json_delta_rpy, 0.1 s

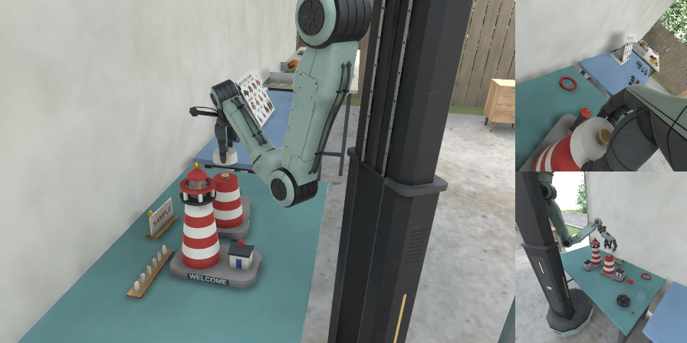R 190 -479 293, 0 0 -100, -34 -94 0, 72, tips 20 9 149, 31 100 150, 8 101 150, -13 52 68. Base. Camera 475 758 810, -28 -86 -42, -95 30 1

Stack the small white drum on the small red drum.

{"arm": {"position": {"x": 0.0, "y": -0.1, "z": -9.6}, "grip": 0.49}}
